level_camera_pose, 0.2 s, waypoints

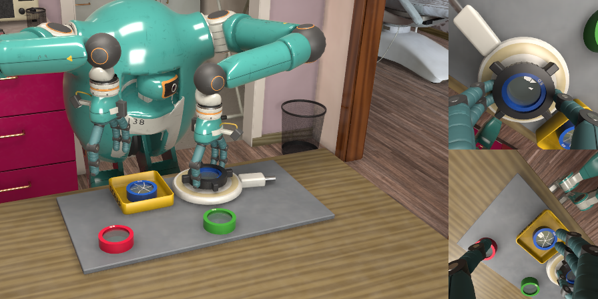R -231 581 1165, 0 100 0, 31 0 95, 102, tips 0 -60 146, 12 59 147, -12 59 147. L -17 666 1264, 0 100 -1, -46 -1 -89, 83, tips 0 52 145, 12 -49 146, -12 -48 146. Base. Camera 719, 1 43 90, 100 -3 0
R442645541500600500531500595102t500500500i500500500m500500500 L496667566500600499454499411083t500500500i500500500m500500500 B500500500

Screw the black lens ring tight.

R442645541500600501531500595103 L496667566500600499456499410069t500462494i500530496m500530496
